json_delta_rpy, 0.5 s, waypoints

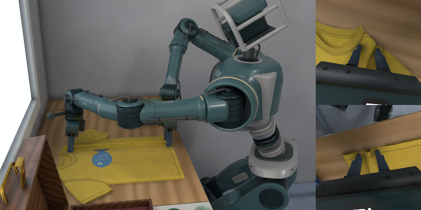R 295 84 14, 0 0 -100, -49 87 0, 35. L 628 273 15, 13 7 -99, 49 -87 1, 35. Base. Camera -99 1280 716, 32 -86 -40, -94 -35 2

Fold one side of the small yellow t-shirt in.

{"right": {"position": {"x": -0.1, "y": -0.4, "z": -3.8}, "rotation": {"roll": -0.3, "pitch": 0.1, "yaw": 0.0}, "grip": 0.27}, "left": {"position": {"x": 0.0, "y": -0.5, "z": -4.8}, "rotation": {"roll": -0.6, "pitch": 0.3, "yaw": -0.1}, "grip": 0.27}, "base": {"forward": 0.0, "left": -0.1, "turn_left": 0.0}}
